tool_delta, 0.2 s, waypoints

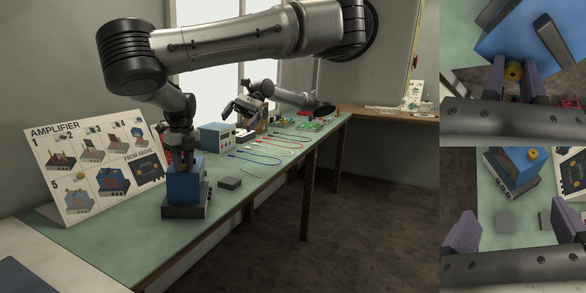R 61 216 1019, -57 58 -59, -81 -29 50, 94. L -107 300 801, 0 100 0, 81 0 59, 24. Base. Camera 1209, 0 29 96, 100 0 0

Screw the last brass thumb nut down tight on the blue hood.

R500500500 L501501500500500540515 B500500500
